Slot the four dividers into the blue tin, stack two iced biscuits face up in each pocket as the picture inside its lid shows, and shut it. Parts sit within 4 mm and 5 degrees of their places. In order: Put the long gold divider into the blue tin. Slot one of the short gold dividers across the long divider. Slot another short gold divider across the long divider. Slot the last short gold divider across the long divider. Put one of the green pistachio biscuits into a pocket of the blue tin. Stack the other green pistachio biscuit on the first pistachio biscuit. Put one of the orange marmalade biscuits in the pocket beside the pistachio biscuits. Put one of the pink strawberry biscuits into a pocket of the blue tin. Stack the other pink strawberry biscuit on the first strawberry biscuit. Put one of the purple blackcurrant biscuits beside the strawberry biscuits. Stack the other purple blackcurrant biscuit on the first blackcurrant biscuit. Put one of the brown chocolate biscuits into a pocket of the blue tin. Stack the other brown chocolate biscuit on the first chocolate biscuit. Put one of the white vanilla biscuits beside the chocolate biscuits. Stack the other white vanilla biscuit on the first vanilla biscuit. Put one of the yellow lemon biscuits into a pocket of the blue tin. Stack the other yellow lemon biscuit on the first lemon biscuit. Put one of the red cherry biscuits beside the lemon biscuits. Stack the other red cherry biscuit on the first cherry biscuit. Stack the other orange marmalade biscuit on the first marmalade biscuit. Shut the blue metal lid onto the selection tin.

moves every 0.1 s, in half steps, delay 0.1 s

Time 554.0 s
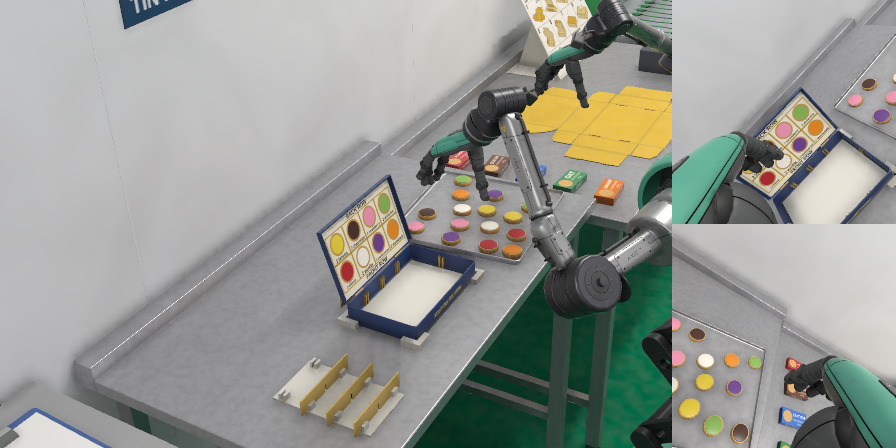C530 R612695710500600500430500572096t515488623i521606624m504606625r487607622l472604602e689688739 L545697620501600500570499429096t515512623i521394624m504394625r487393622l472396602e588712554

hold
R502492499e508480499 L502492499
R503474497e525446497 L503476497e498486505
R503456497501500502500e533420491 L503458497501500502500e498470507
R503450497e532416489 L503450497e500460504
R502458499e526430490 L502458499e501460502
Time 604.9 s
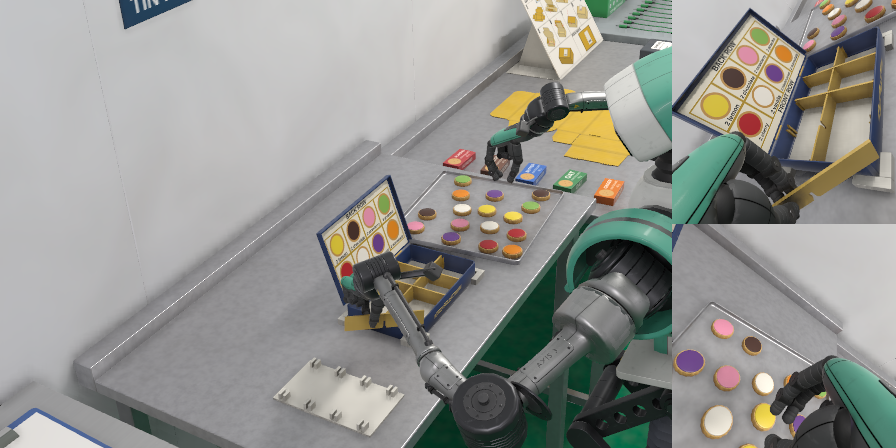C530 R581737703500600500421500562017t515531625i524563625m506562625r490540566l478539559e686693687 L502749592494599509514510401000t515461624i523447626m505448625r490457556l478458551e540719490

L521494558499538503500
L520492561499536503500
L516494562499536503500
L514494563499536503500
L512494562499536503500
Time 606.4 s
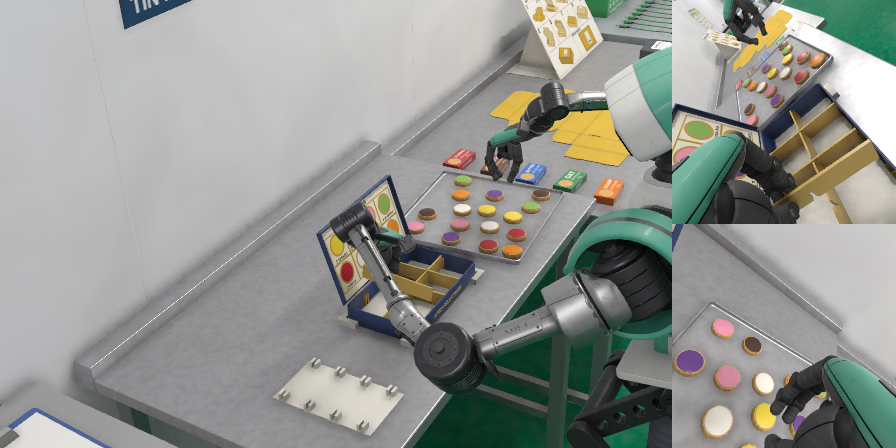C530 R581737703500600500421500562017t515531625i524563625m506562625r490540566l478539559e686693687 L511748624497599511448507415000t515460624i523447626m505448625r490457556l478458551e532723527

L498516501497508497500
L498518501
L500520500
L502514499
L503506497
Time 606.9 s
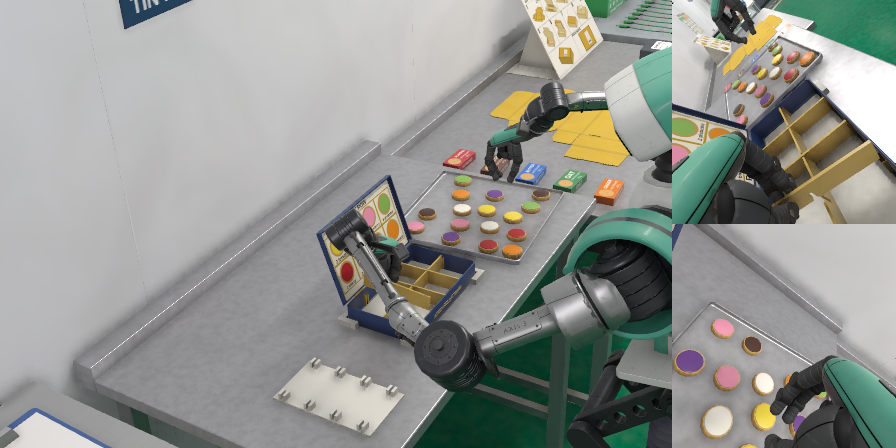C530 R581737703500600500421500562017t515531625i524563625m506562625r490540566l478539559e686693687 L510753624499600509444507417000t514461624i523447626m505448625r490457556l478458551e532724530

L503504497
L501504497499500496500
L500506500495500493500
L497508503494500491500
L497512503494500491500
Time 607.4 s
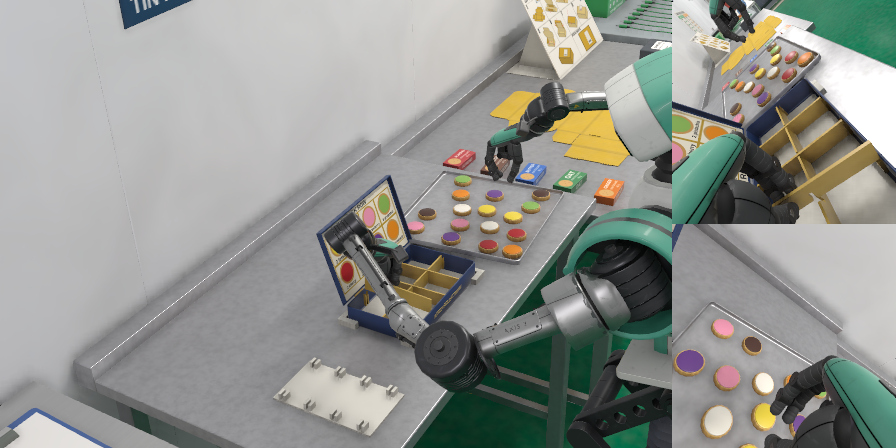C530 R581737703500600500421500562017t515531625i524563625m506562625r490540566l478539559e686693687 L511754623502600507445507417000t514461624i523448626m505447625r490457556l478458551e532724530

L496512501495500493500
L498512501
L498514501
L500518500
L500520500
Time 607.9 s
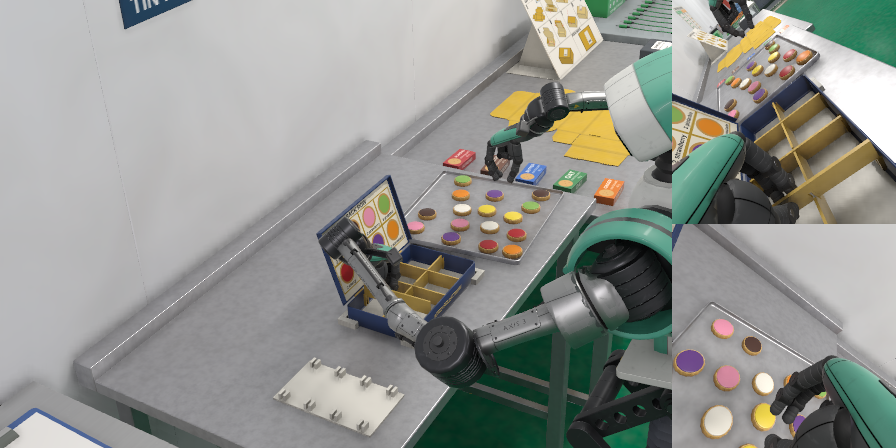C530 R581737703500600500421500562017t515531625i524563625m506562625r490540566l478539559e686693687 L510758624506600505445507417000t514461624i523448626m505448625r490457556l478458551e533724533

L499522498
L499520498
L500516500
L498510501t500489496i499506498m500506497
L500506500t500496499i500502499m500502499
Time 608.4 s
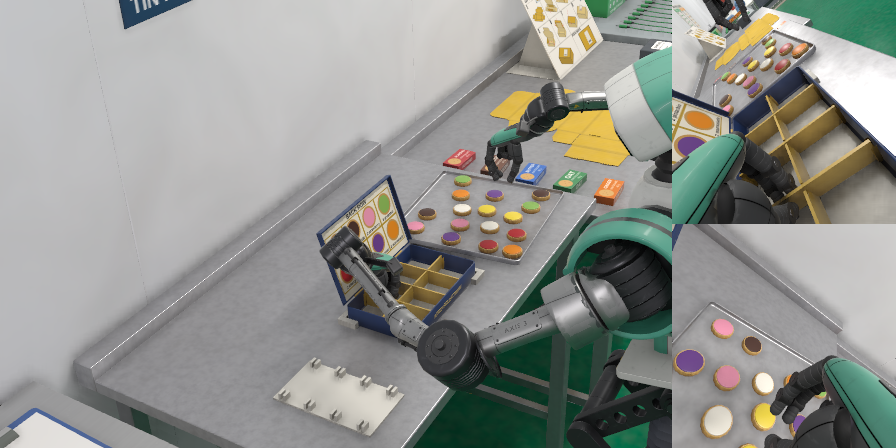C530 R581737703500600500421500562017t515531625i524563625m506562625r490540566l478539559e686693687 L510763624506600504445507417000t514461624i523447626m505447625r490457556l478458551e534726533

Lt500501500i500499500m500499500
Lt500501500m500499500
Lt500502500i500498500m500498500
Lt500502500i500498500m500498500
L499500498t500506500i500493500m500494500r500501501l500501501
Li500493500m500494500r500500503l501503503
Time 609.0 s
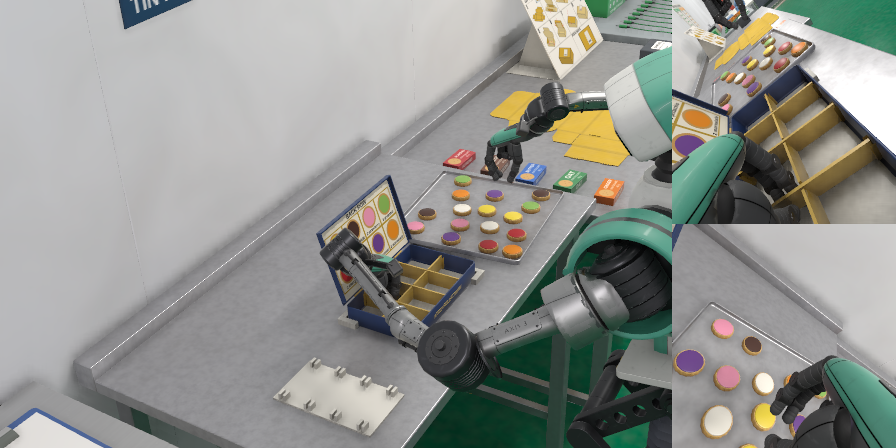C530 R581737703500600500421500562017t515531625i524563625m506562625r490540566l478539559e686693687 L510764624506600504445507417004t514464624i523444626m506444625r490457556l478458551e534726533

Lt501503500r500501505l500501504
Li500498500r500503505l500501503
Rt500497500i500504501m500498499 Lm501499500r500502505l500500505
Rt499486502i498517503m499488489 Lr500501504
Rt499470501i495532501m499480470 Ll501500504
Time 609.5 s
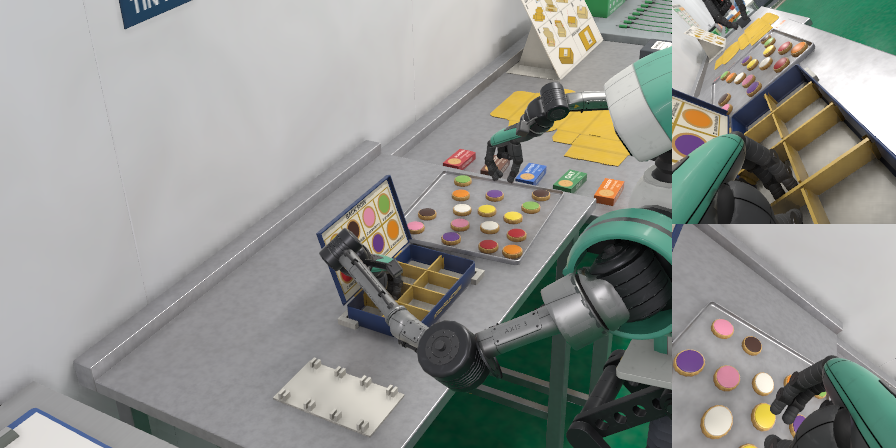C530 R581737703500600500421500562019t515529625i524565626m506561624r490540566l478539559e686693687 L510764624506600505445507417014t515468624i523438626m506439625r490460563l478461557e534726533

Rt500465499i496534498m499486460 Lr500500502
Rt501471497i495525496m501496465
Ri495513497m501501480 Lr500500501
Rt500493498m501499492
Rm500499497
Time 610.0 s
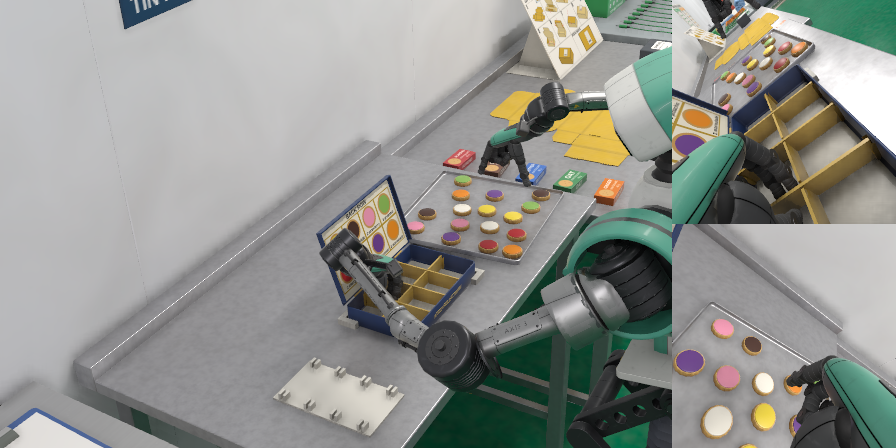C530 R581737703500600500421500562071t515489624i516605624m506544576r490540566l478539559e686693687 L510764624506600505445507417014t515468624i523438626m507439625r490460566l479461559e534726533

Rt500505501i500498500 L500498500
R507506506500506500500t500511501i500494501 L500482500
R515514511500514500500t500515501i500489501 L499460498500498500500e490482495
R526524518500522500500t500513500i500491500 L496444484500492500500
R533530524500528500500t500512500 L491442465497482499500
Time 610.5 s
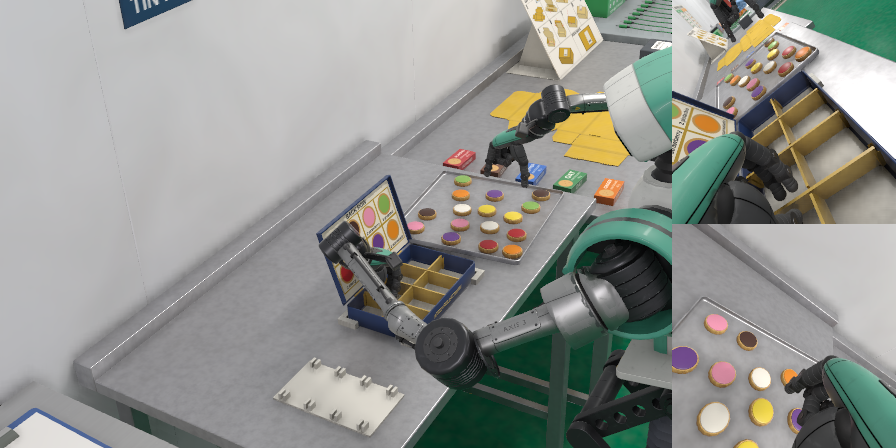C530 R582739704500600500424500565056t515499624i515596627m506544575r490540566l478539559e687693687 L510760624506600505445507417014t515468624i523438626m507439625r490460566l479461559e533725533

R539534528500532500500t500506500i500493499 L483452446497474499500
R540536530500534500500t500506500i500490500 L476470434498466501500
R540538530500536500500t500505500i500498500m500500499 L474482429498464501500
R539538528500536500500t499500500i499500500 L474484429497462499500
R539536528502534499500t500499500i500499500 L474484429497462499500
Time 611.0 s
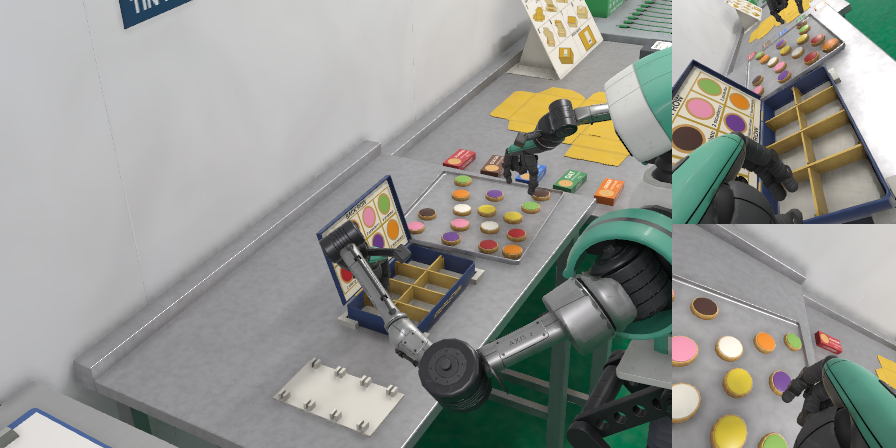C530 R593749712500600500449500586037t515512624i515584626m506544574r490540566l478539559e691691685 L504749608504600504470505405014t515468624i523438626m507439625r490460566l479461559e532722516

R536536527502532499500t500505500i500491500m500500499r500500499l501500499 L476484428498464501500
R528534521500526500500t500499500i500500499m500500501r499500500l501500500 L476484428498464501500
R518534514500516500500t500501500i500499500m500500501r500500501 L475484430497464499500
R509522505i500501500r500500501 L473484431497462499500e520466432
R503510501500502500500 L474486429496462501500
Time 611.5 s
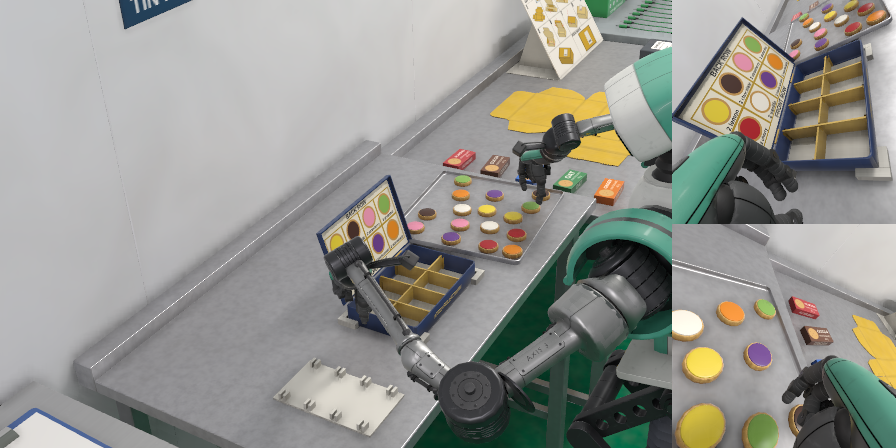C530 R600758717500600500469500595035t515512624i515582625m506544574r490540566l479539559e692691685 L498745589503600504504503400014t515468624i523438626m507439625r490460566l479461559e537718497

L474484429496464501500
L474486429497464499500
L474484429497462499500
L475484430498462501500
L476484432498464501500
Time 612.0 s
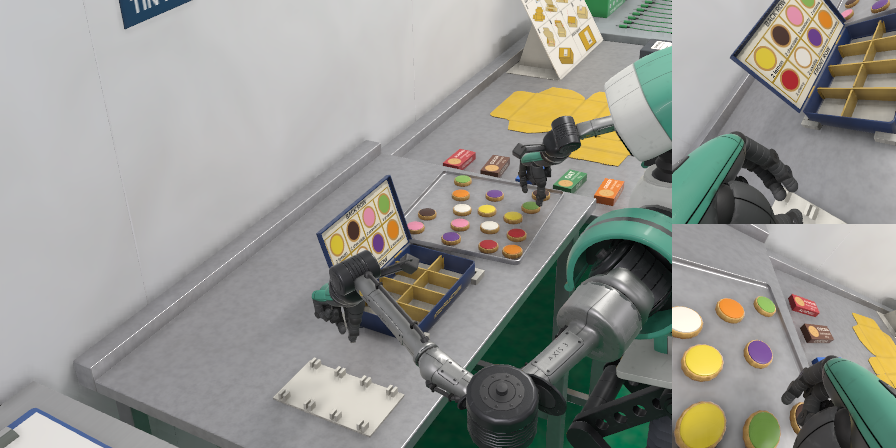C530 R600759717500600500469500595034t515513624i515581626m506544575r490540566l479539559e692691685 L490741571501600502538501407014t515468624i523438626m507439625r490460566l479461559e544708480

L477484436498466501500
L481488447498472501500
L485492461498480501500
L491496478497488499500
L496498491
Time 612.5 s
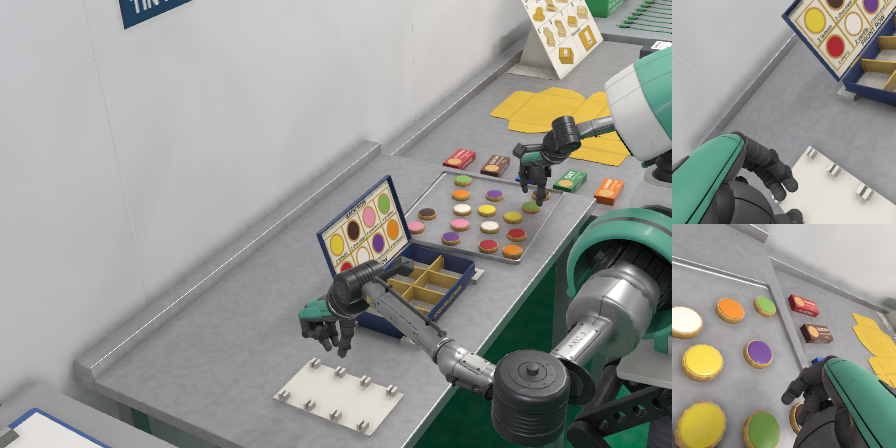C530 R600758717500600500469500595034t515513624i515581626m506544575r490540566l479539559e692691685 L485738557500600501560501420014t515468624i523438626m507439625r490460566l479461559e551694471

L499498498500500500500
hold
hold
R500512500
R500526500
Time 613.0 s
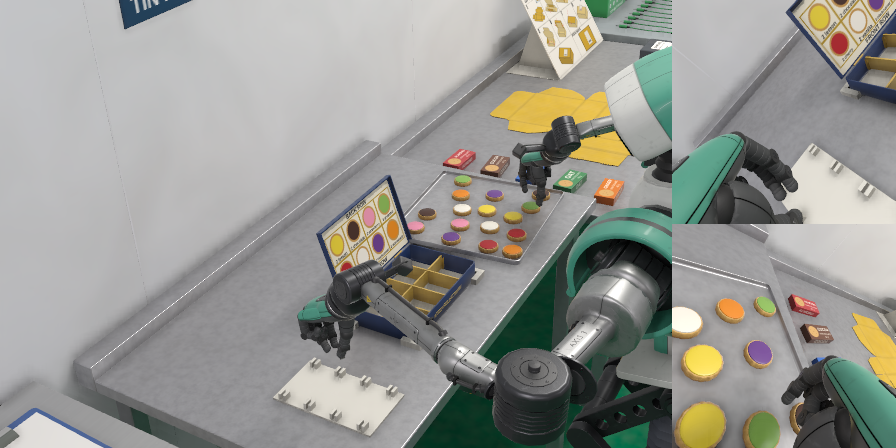C530 R600759717500600500469500595034t515513624i515581626m506544575r490540566l479539559e692691685 L485737556500600500560500420014t515468624i523438626m507439625r490460566l479461559e551694470

R499532498
R499528498
R500518500
hold
hold
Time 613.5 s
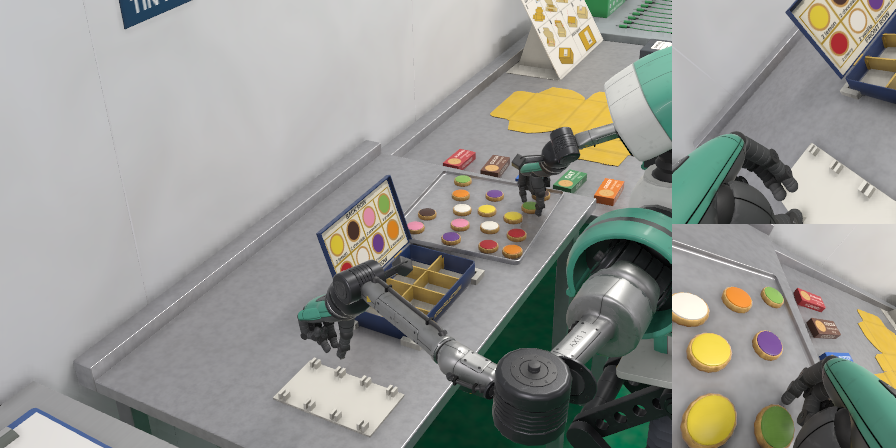C530 R600765717500600500469500595034t515513624i515581626m506544575r490540566l479539559e690693685 L485737556500600500560500420014t515468624i523438626m507439625r490460566l479461559e551694470

hold
Rt500506500i500494500
R500500500t500511500i500489500
Rt500504500i500496500m500500499r500500499
Rt500499500i500499500m501500500
Rt500503499i500495499m500500499
Rt501506499i501493499m500500497r500500497l500500498
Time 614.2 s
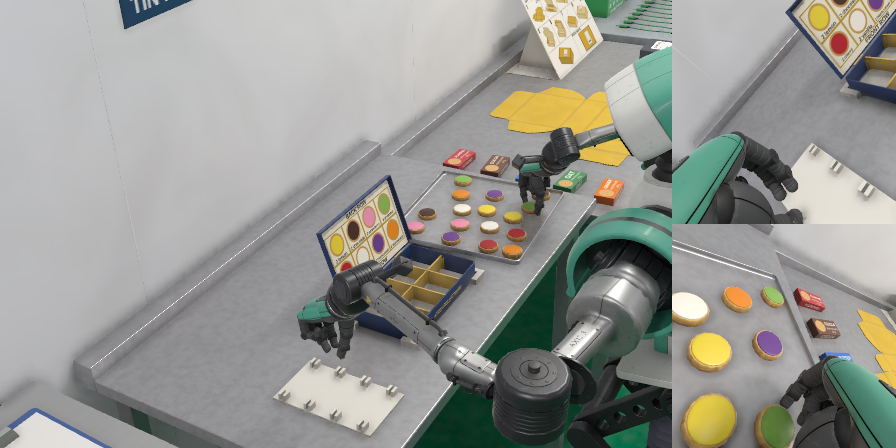C530 R600765717500600500469500595027t515517625i515576626m506544574r490540566l479539559e690693685 L485737556500600500560500420014t515468624i523438626m507439625r490460566l479461559e551694470

R501498497i501493499
R499492498t500506499m500500497r500500497l501500497
R499476496m500500497r500500497
R493462492m500500497l500500498
R475460469m500500497r500501498l500501498
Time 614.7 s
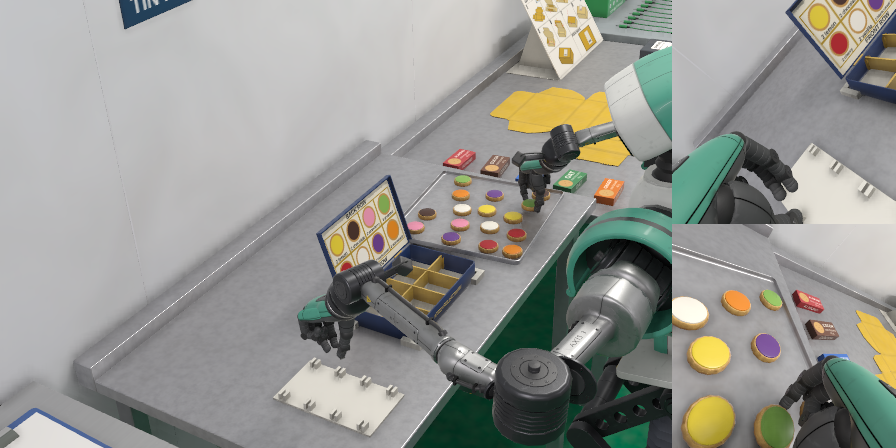C530 R600762716500600500469500595025t515518624i515574625m506544569r490540562l479539556e691692685 L485737556500600500560500420014t515468624i523438626m507439625r490460566l479461559e551694470

R454468443
R437478426
R432484421m500500499r500501498l500501499e430542523
R431488418
R429488418
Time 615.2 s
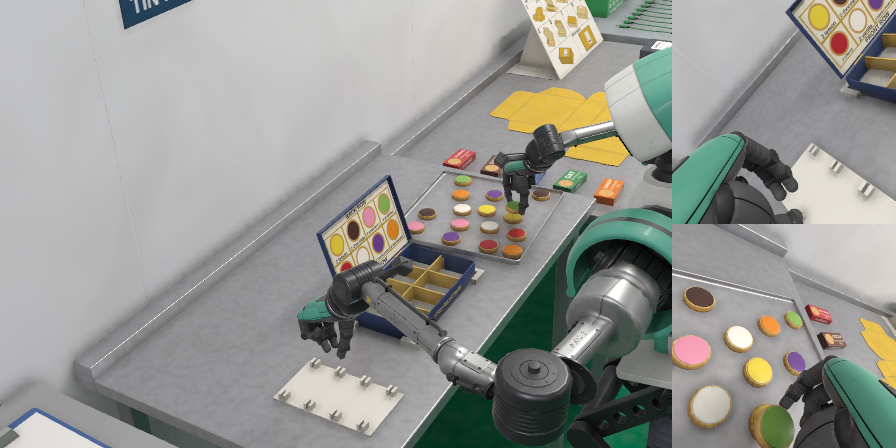C530 R586755700500600500469500595025t515519624i515574625m506544567r490541559l479541554e681699689 L485738556500600500560500420014t515468624i523438626m507439625r490460566l479461559e551694470

R427490419
R426490422
R423492425
R420494428
R415496432e389504486
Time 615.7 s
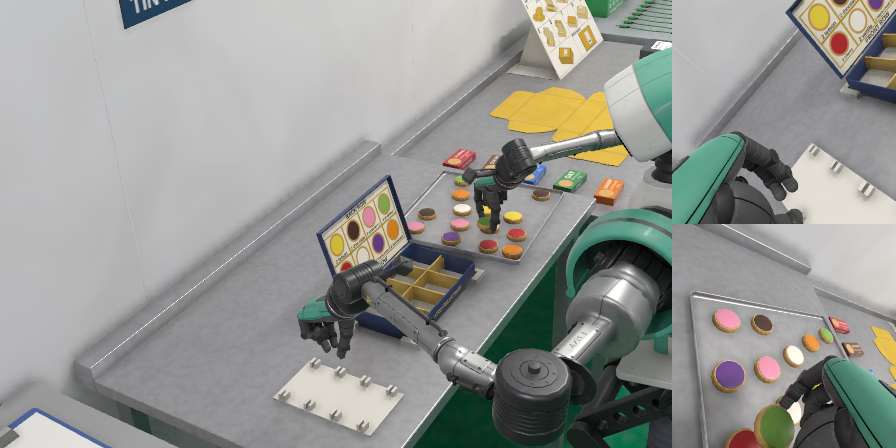C530 R567753680500600500469500595025t515519624i515574625m506544566r490542559l479541554e656710691 L485737556500600500560500420014t515468624i523438626m507439625r490460566l479461559e551694470

R411496438e388476484
R407498444498498501500e393460480
R407502449e396460470
R408502457e406472462
R413502463500500500500
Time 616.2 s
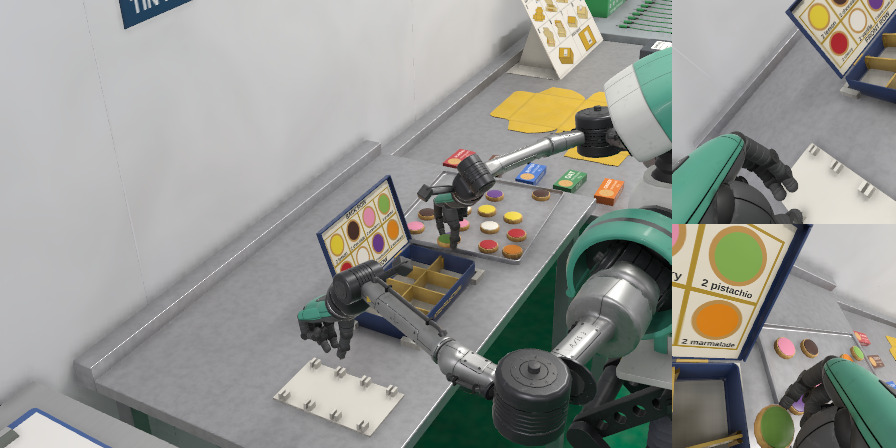C530 R543753665500600500468500595025t515519624i515574625m506544566r490542559l479541554e627705686 L485737556500600500560500420014t515468624i523438626m507439625r490460566l479461559e551694470

R430502474
R450504481
R475502491
R493500498
hold
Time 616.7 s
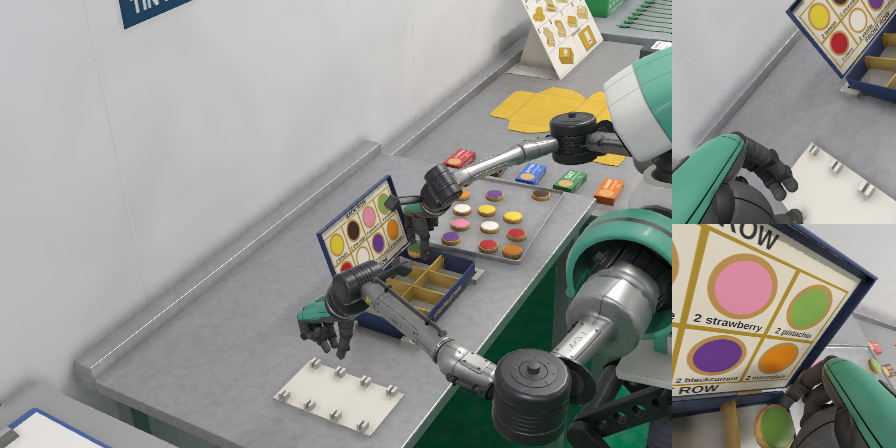C530 R529753659501600500469500595025t515519624i515574625m506544566r490542559l479541554e612704677 L485738556500600500560500420014t515468624i523438626m507439625r490460566l479461559e551694470

hold
R500516500
R500534500
R502542499
R502536499t501504500i500495500
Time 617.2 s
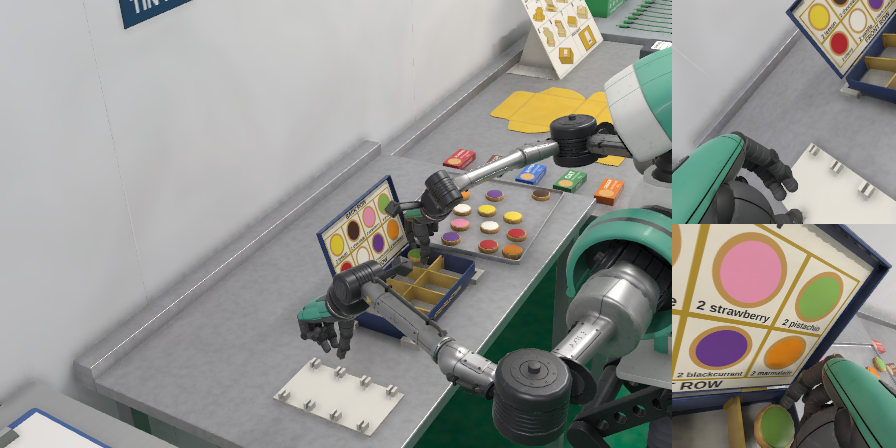C530 R529758659500600500468500595025t515519624i515574625m506544566r490542559l479541554e612705677 L485738556500600500560500420014t515468624i523438626m507439625r490460566l479461559e551694470

R500524500t500501500i500498500
Rt500499500i500501500
Rt500499500i500502500
Rt500498500i500502500
hold
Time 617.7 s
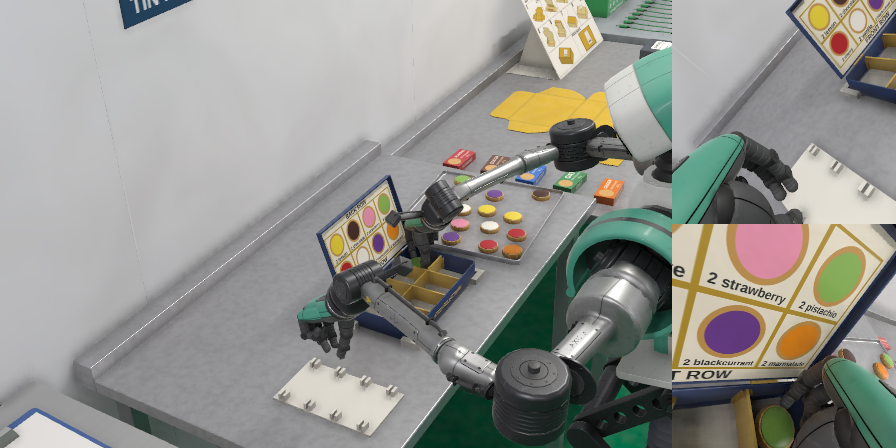C530 R529762659500600500468500595028t515517624i515576626m506544566r490542559l479541554e613707676 L485737556500600500560500420014t515468624i523438626m507439625r490460566l479461559e551694470

Rt500499500
hold
hold
R502478499
R503454501
R505434507i500501500m500500503r500500502l500500502
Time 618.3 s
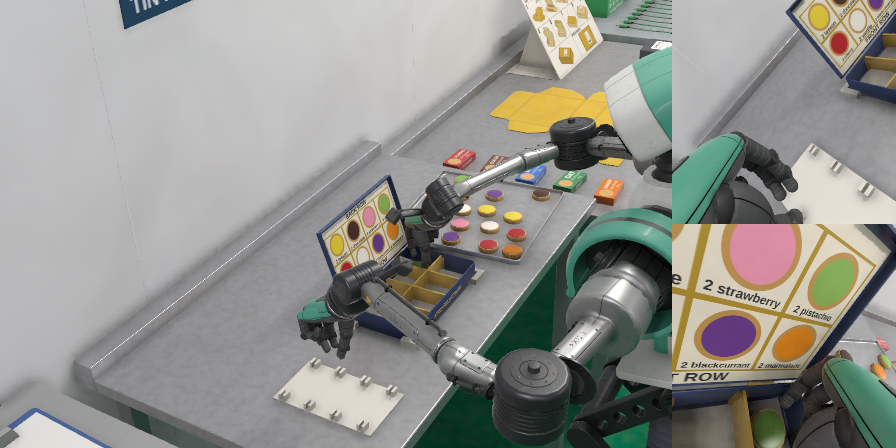C530 R529759659500600500469500595029t515516624i515576626m506544566r490542559l479541554e613707676 L485738556500600500560500420014t515468624i523438626m507439625r490460566l479461559e551694470

R510428515t500499500i500503500m500500505l500499504
R524434540500496500500t500497500i500504500m500500506
R538448564500494500500r500500502l501499503
R547464582500492500500m500500503l501499502
R551480592500490500500r500500502
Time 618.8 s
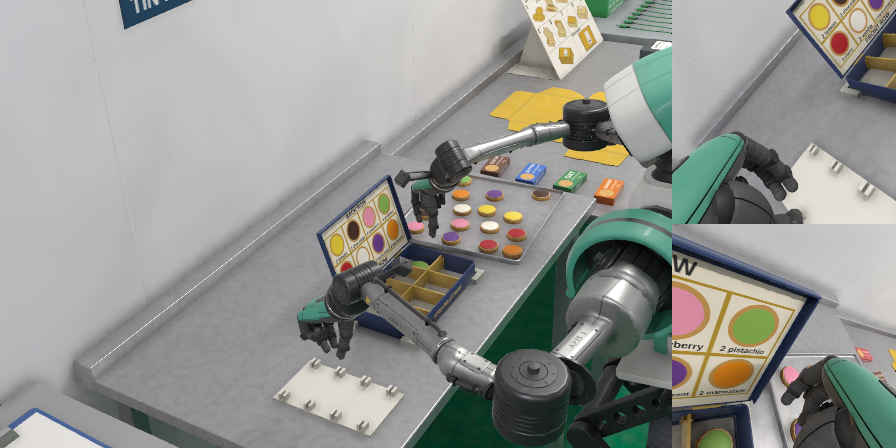C530 R535743669500600500466500594034t515513624i515580626m506544573r490541562l479540558e619699683 L485738556500600501560500420014t515468624i523438626m507439625r490460566l479461559e551694470

R549490597500490500500r500500502l500500501
R545496598500490500500l500500501
R541502600500490500500r500500502
R540508602500490500500
R537514604500492500500r500499501
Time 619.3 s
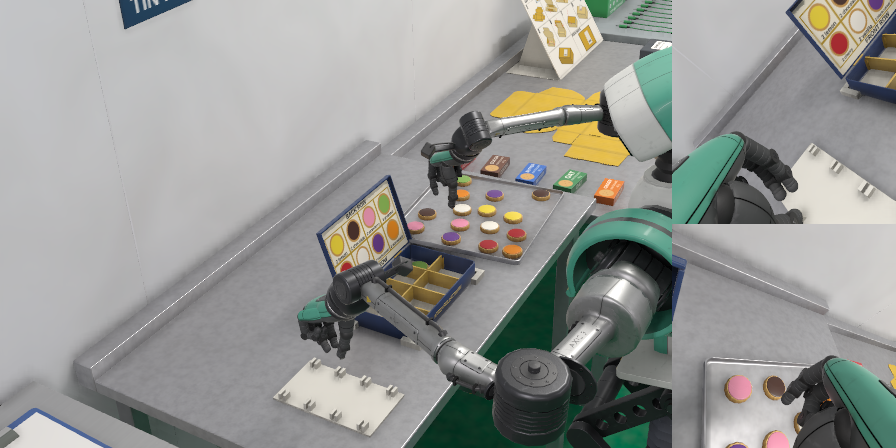C530 R547742695500600500457500590034t515513624i515580626m506544574r490541565l479539560e640697691 L485737556500600500560500420014t515468624i523438626m507439625r490460566l479461559e551694470

R534518603500492500500r500499501
R531520602500492500500
R531522602503492501500
R529524602503490501500
R529524602500490500500
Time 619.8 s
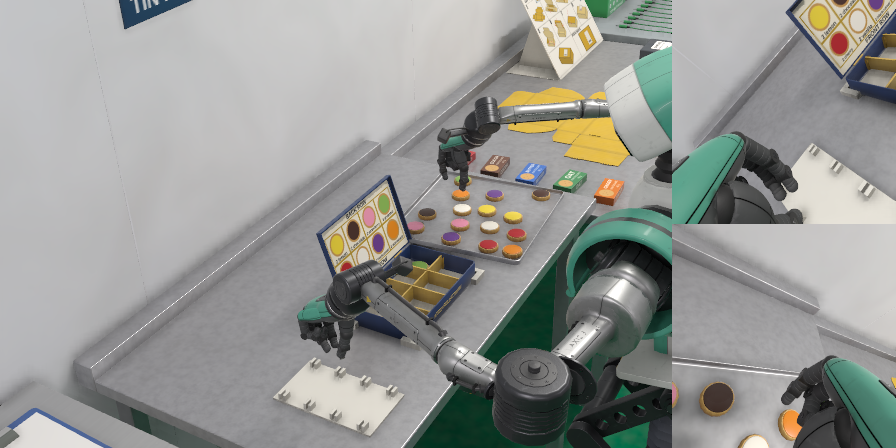C530 R555748722500600500450500587034t515513624i515580626m506544574r490540566l479539560e653697693 L485737556500600500560500420014t515468624i523438626m507439625r490460566l479461559e551694470

R529522602500492500500
R529522600501492502500
R528524599503492501500
R525522591503492501500
R517524566
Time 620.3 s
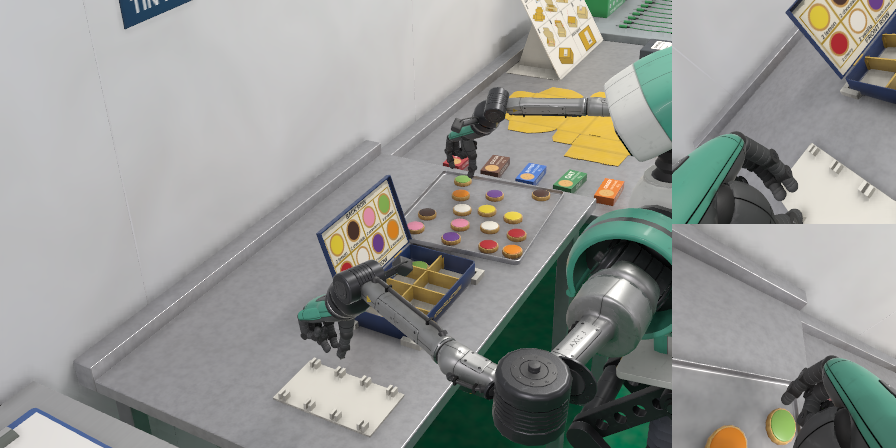C530 R563754748501600500443500582034t515513624i515580626m506544574r490540566l479539560e655699693 L485737556500600500560500420014t515468624i523438626m507439625r490460566l479461559e551694470

R511526539501498502500
R504518516500498500500
R500506504
hold
hold
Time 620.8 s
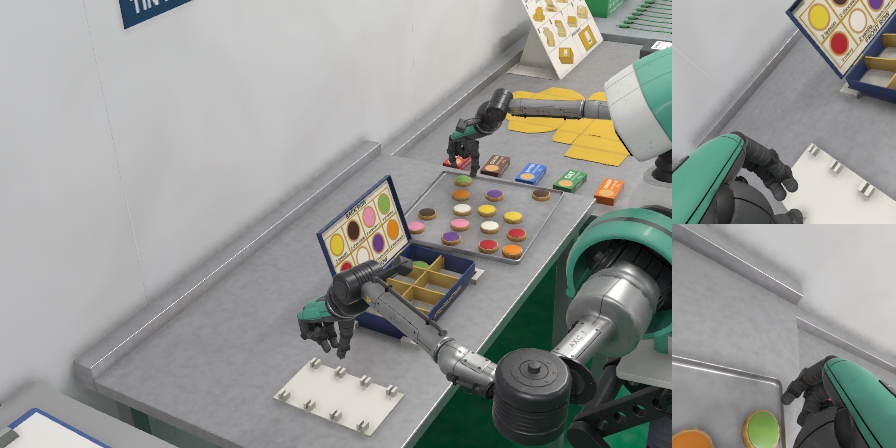C530 R564758756500600500441500581034t515513624i515580626m506544574r490540566l479539560e652701693 L485737556500600500560500420014t515468624i523438626m507439625r490460566l479461559e551694470

R500514500
R500528500
R497534499
R497530499
hold
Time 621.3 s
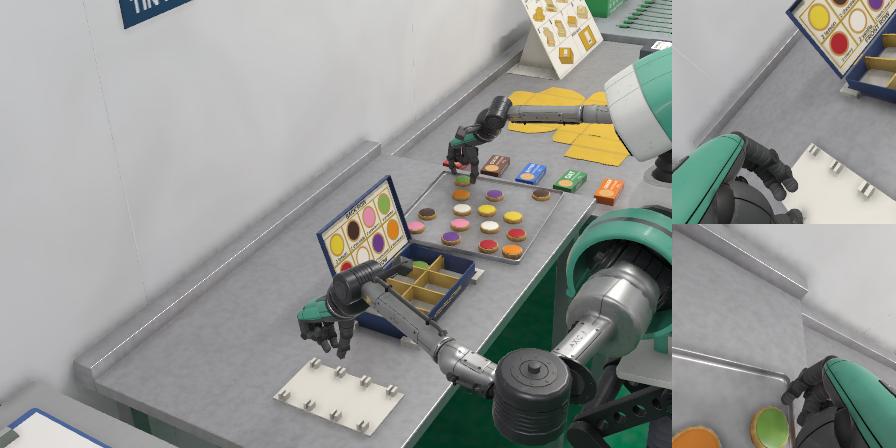C530 R564763756500600500441500581034t515513624i515580626m506544574r490540566l479539560e651702692 L485737556500600500560500420014t515468624i523438626m507439625r490460566l479461559e551694470

R500506500
R500500500
hold
Rt500503500i500497500
Rt500509500i500492500
R502502499t500503500i500498500
Rt500507499i500494499m500500498r500500498l500500498
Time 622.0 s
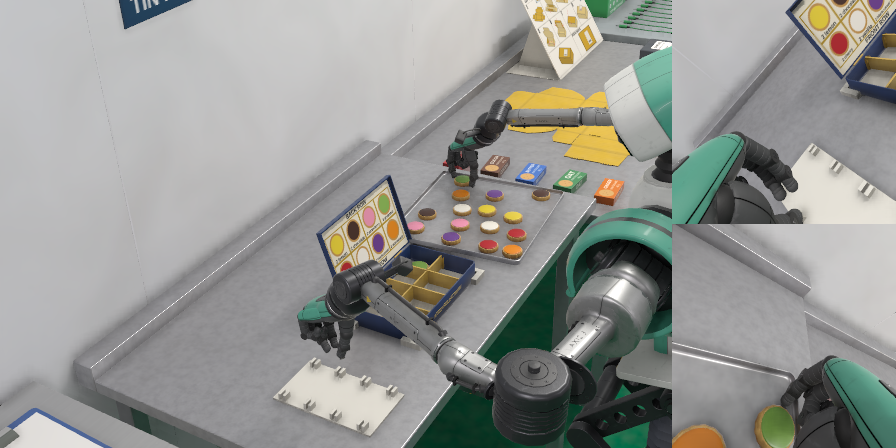C530 R564765756500600500441500581030t515516624i515577626m506544574r490540566l479539560e650703692 L485737556500600500560500420014t515468624i523438626m507439625r490460566l479461559e551694470

Rt500501500m499500500r499500500l501500500
R500500500t500505500i500492499m500500498r500500499l500500499
Ri501493499m500500497r500500497l500500498
R500496500
R499490498m500500497r500500497l501500497
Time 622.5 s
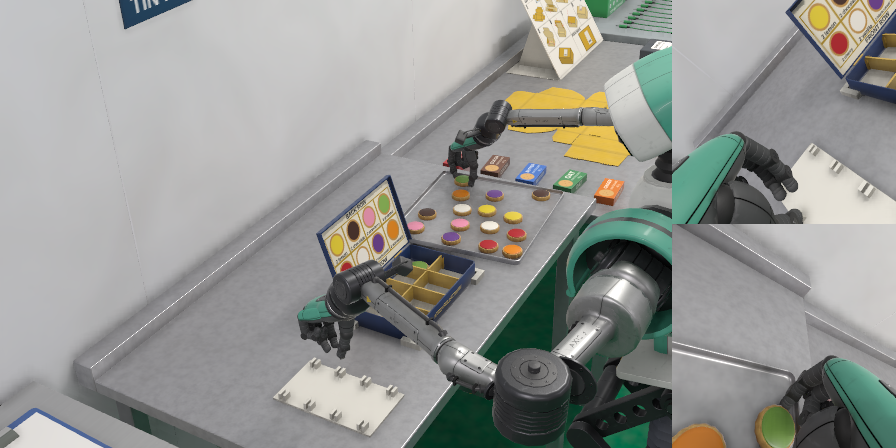C530 R564765756500600500441500581025t515518625i515574625m506544572r490540564l479539558e650703692 L485737556500600500560500420014t515468624i523438626m507439625r490460566l479461559e551694470

R498474494t500506499m500500497r500501498
R496458484
R489454455500504500500m500500498r500501498l500501498
R477458421500508500500
R471468398500510500500
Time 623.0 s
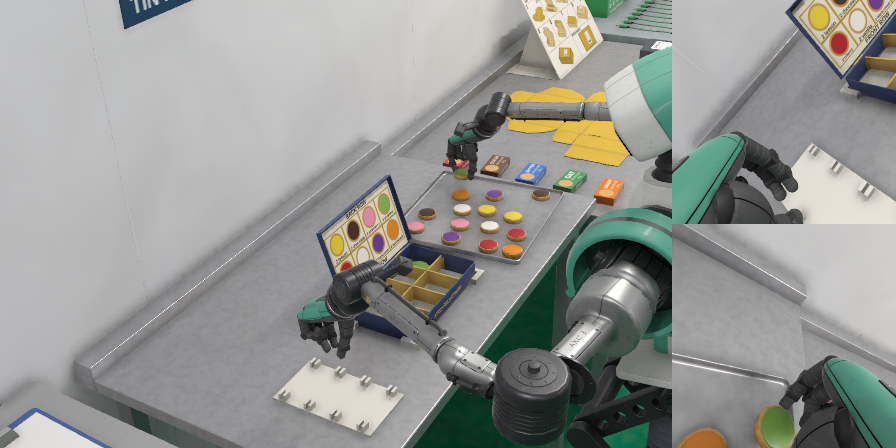C530 R563758752500600500442500582025t515518625i515573625m506544567r490541560l479539555e653701693 L485737556500600500560500420014t515468624i523438626m507439625r490460566l479461559e551694470

R469472390500510500500
R469476388498510501500
R469476388497510499500
R469476388497510499500
R468476386499510498500
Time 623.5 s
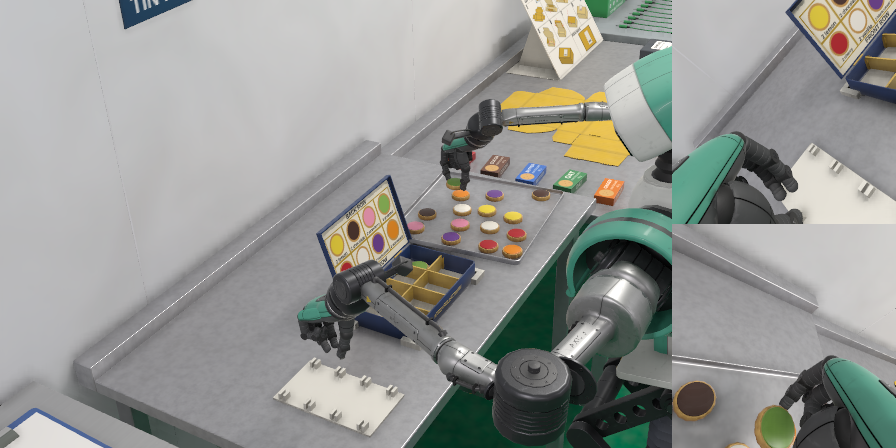C530 R555751724499600500450499587025t515518624i515573625m506544567r491541559l479540554e654699693 L485737556500600500560500420014t515468624i523438626m507439625r490460566l479461559e551694470

R466476387499510498500
R464478387497510499500
R461480389497510499500e435494489
R459482389499510498500
R455482391500510500500
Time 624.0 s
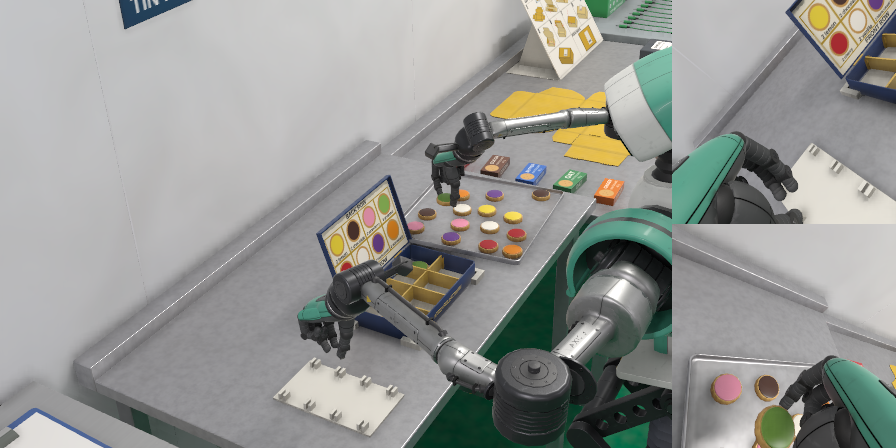C530 R547745695500600500458500591025t515518624i515573625m506544567r491541559l479540554e642699691 L485737556500600500560500420014t515468624i523438626m507439625r490460566l479461559e551694470

R451486392500510500500t502506499l500501500
R446488395499510498500
R445498399499508498500
R453522420498508501500
R467546444
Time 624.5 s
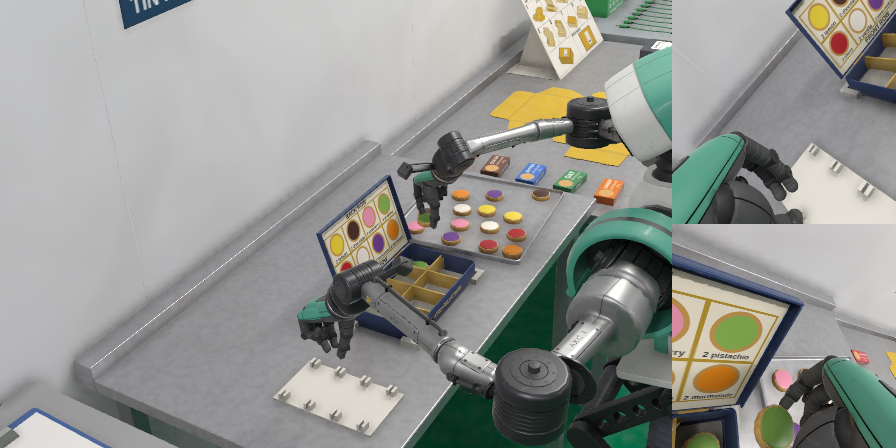C530 R534742667500600500466500594025t516518624i515573625m506544567r490541559l479541554e619699682 L485737556500600500560500420014t515468624i523438626m507439625r490460566l479461559e551694470

R482556471500502500500
R493550488
R499530498t499506499
R500512500
R500500500
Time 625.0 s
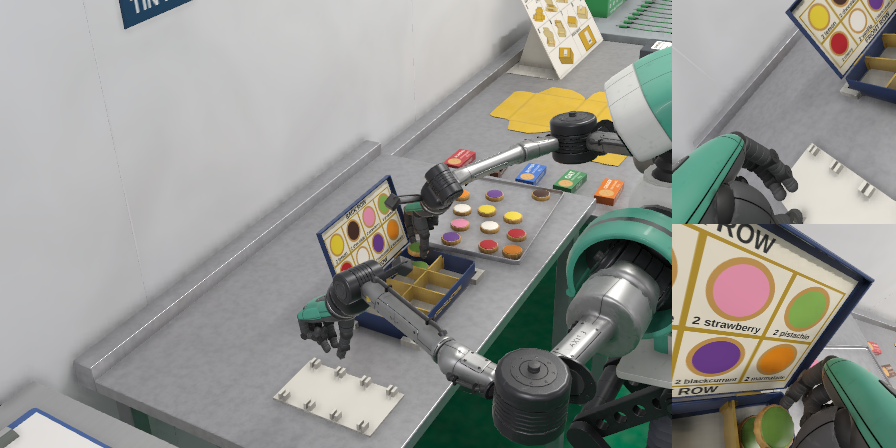C530 R529753659500600500469500595025t516518624i515573625m506544567r490541559l479541554e612704677 L485737556500600500560500420014t515468624i523438626m507439625r490460566l479461559e551694470

hold
hold
hold
R501516502500502500500
R501532502
R500542500
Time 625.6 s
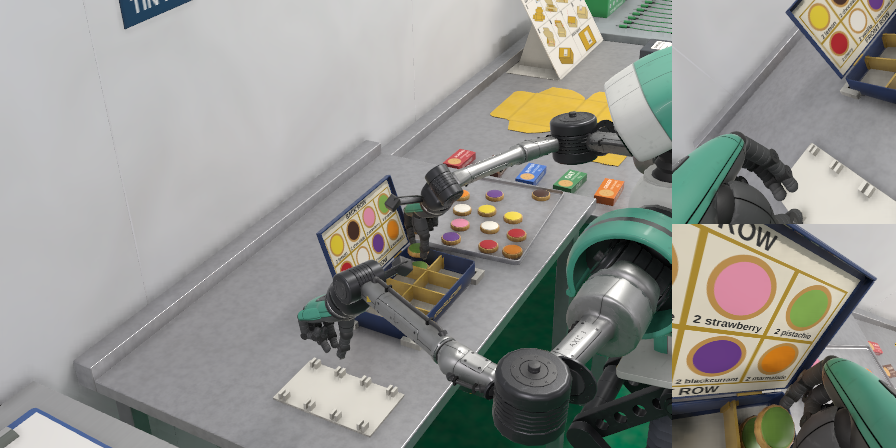C530 R529754659500600500469500595025t515518624i515573625m506544567r490541559l479541554e612704677 L485737556500600500560500420014t515468624i523438626m507439625r490460566l479461559e551694470

R500536500t500504500i500496500
R503522501t500501500i500499500
R503510501t500499500i500501500
R500502500t500499500
Rt500498500i500502500
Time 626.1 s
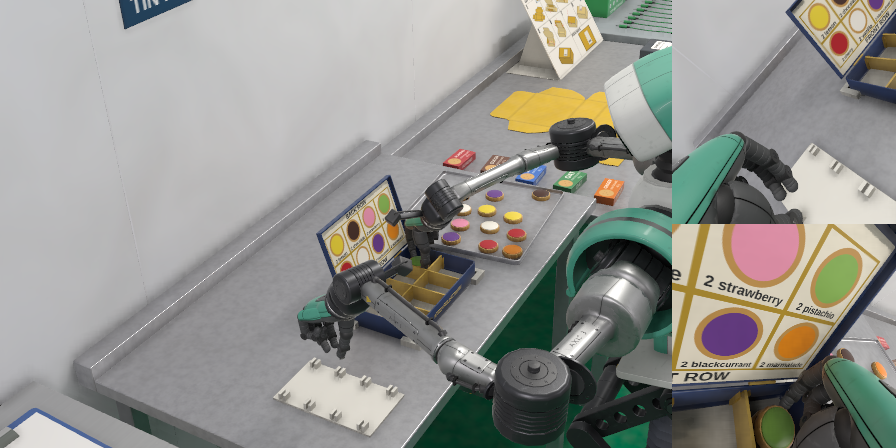C530 R529762660500600500469500595027t515517624i515574625m506544567r490541559l479541554e613707676 L485737556500600500560500420014t515468624i523438626m507439625r490460566l479461559e551694470

hold
hold
hold
R500476500
R503452501t500498500i500503500
R507432508t500497500i500504500m500500503r500500502l500500502
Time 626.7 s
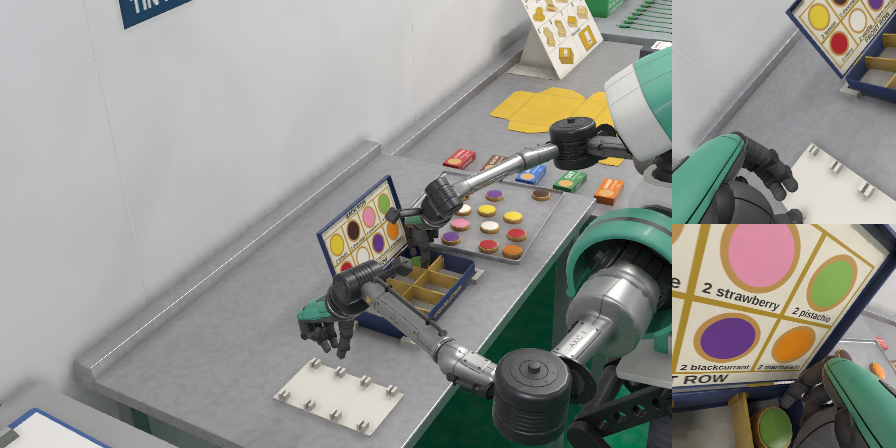C530 R529759659500600500469500595029t515516624i515576625m506544567r490541559l479541554e612706676 L485738556500600500560500420014t515468624i523438626m507439625r490460566l479461559e551694470

R516432519i500504500m500500505r500499505l500498503
R532452543m500500505
R549478571m500500504r500499504l501499503
R554498588
R553508595m500500502e577504538
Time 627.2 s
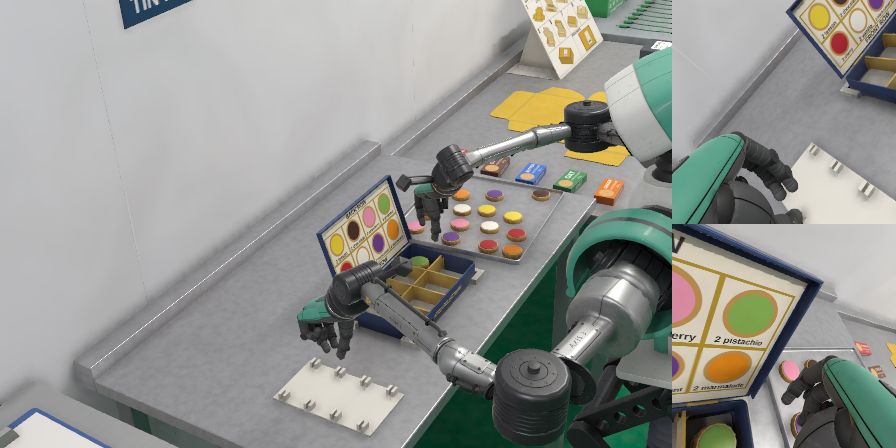C530 R537747671500600500469500595034t515513624i515580625m506543573r491540565l479539558e620700683 L485738556500600501560500420014t515468624i523438626m507439625r490460566l479461559e551694470

R550512599l500500502
R546512600r499500501l500500501
R540512601
R538514603
R535512605 L500500500
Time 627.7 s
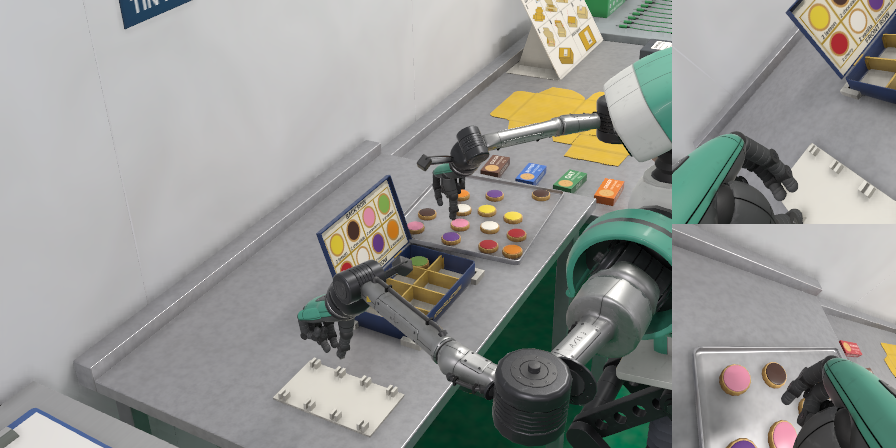C530 R548751696500600500469500595034t515513624i515581625m506543574r490540566l479539559e639700691 L485737556500600500560500420014t515468624i523438626m507439625r490460566l479461559e551694470

R533512605
R533512605
R532512603
R531510600
R528510594
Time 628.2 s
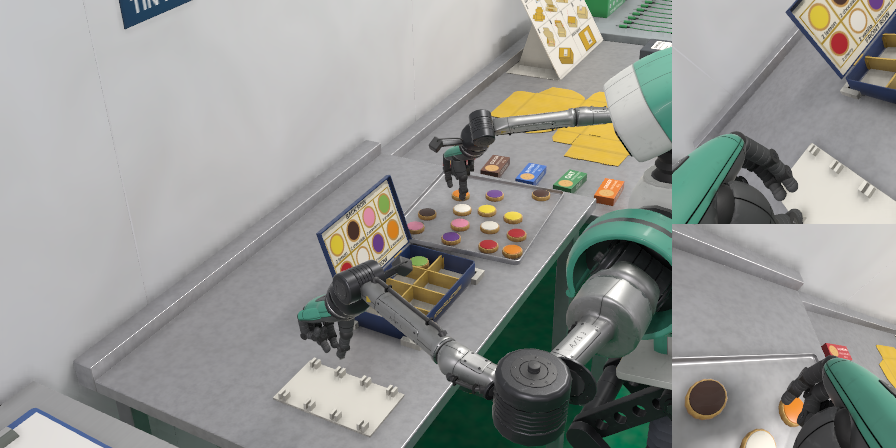C530 R557754724501600499469501595034t515513624i515581625m506543574r490540566l479539559e650700693 L485737556500600500560500420014t515468624i523438626m507439625r490460566l479461559e551694470

R521516569
R514522542
R507516519
hold
hold
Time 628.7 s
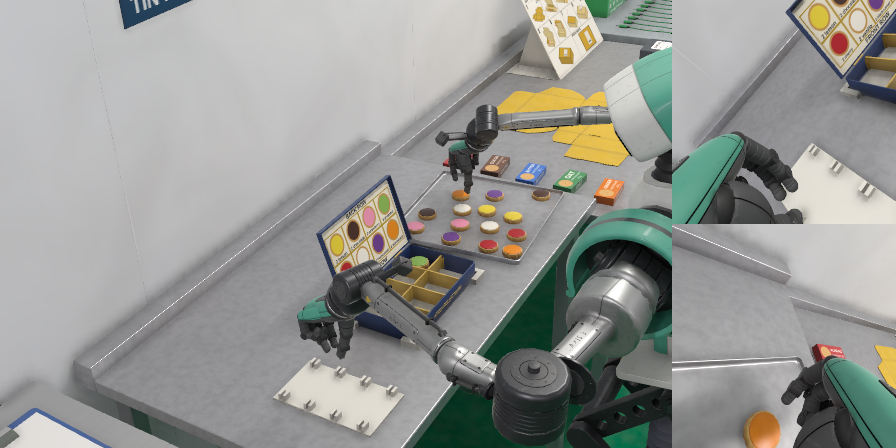C530 R561758737500600499469501595034t515513624i515581625m506543574r490540566l479539559e652701693 L485738556500600500560500420014t515468624i523438626m507439625r490460566l479461559e551694470

hold
hold
R498514501
R498528501
R498534501
R500528500
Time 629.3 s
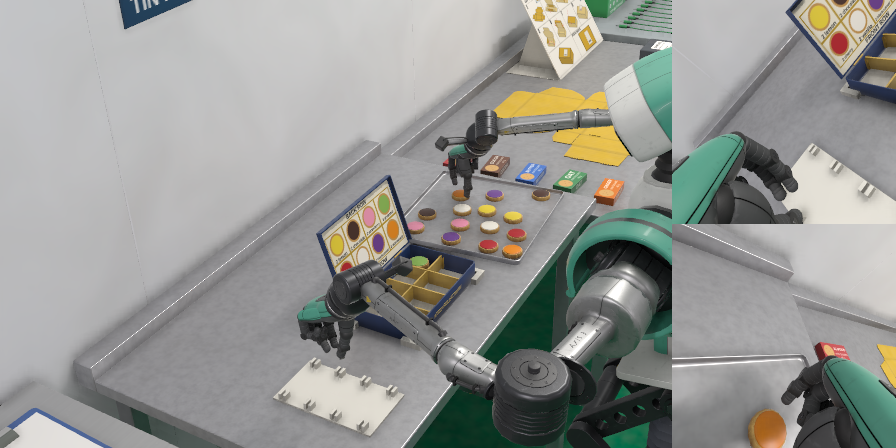C530 R560762737500600500469500595034t515513624i515581625m506543574r490540566l479539559e651702692 L485738556500600500560500420014t515468624i523438626m507439625r490460566l479461559e551694470

R500518500
hold
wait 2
R500500500t500506500i500494500
R502502499t500511500i500489500
Rt500504500i500496500m500500499r500500499
